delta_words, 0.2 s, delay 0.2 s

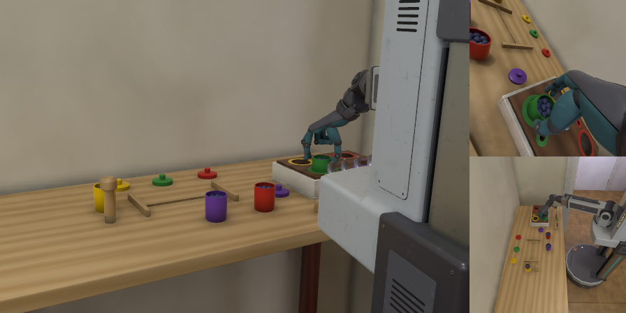R 239 367 1367, 1 100 4, -85 -1 53, 62, tips 15 9 122, 24 86 123, 6 86 123, -9 31 78, -18 32 68. Base. Camera 464, 0 26 97, 100 -2 0

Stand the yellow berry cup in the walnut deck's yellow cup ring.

R left 55 up 27 near 17 tipaway 0 open 4t500498500i500503500m500503500r500500499l500501502 B500500500
